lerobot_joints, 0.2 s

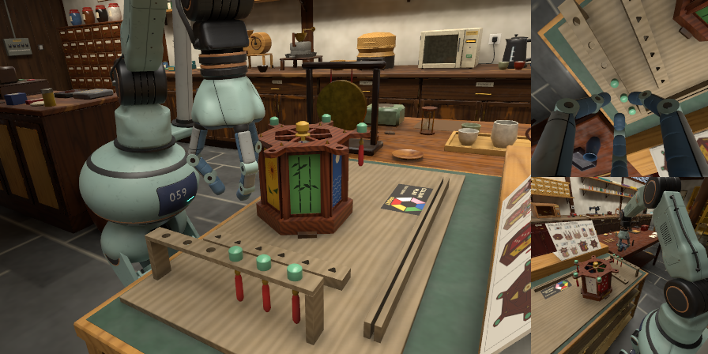R joints 30 31 78 5 64 -62, 489 -278 1017, 0 1 -100, 86 51 0, 31, tips 0 -23 146, 20 12 147, -20 12 146. Torso joints 272. Base. Camera 802 -658 1212, -53 77 -36, 84 54 -6
{"j1.pos": 29.7, "j2.pos": 31.1, "j3.pos": 78.3, "j4.pos": 4.7, "j5.pos": 64.1, "j6.pos": -62.4, "grip.pos": 22, "thumb_x.pos": 0.0, "thumb_y.pos": -23.1, "thumb_z.pos": 146.2, "index_x.pos": 20.4, "index_y.pos": 11.6, "index_z.pos": 146.8, "middle_x.pos": -20.5, "middle_y.pos": 11.8, "middle_z.pos": 146.5, "t1.pos": 272.4, "forward.pos": 0.0, "left.pos": 0.0, "turn_left.pos": 0.0}

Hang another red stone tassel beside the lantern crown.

{"j1.pos": 30.4, "j2.pos": 34.1, "j3.pos": 80.1, "j4.pos": 4.7, "j5.pos": 59.0, "j6.pos": -63.4, "grip.pos": 22, "thumb_x.pos": 0.0, "thumb_y.pos": -22.7, "thumb_z.pos": 145.8, "index_x.pos": 20.6, "index_y.pos": 11.5, "index_z.pos": 146.4, "middle_x.pos": -20.4, "middle_y.pos": 11.8, "middle_z.pos": 146.2, "t1.pos": 272.4, "forward.pos": 0.0, "left.pos": 0.0, "turn_left.pos": 0.0}
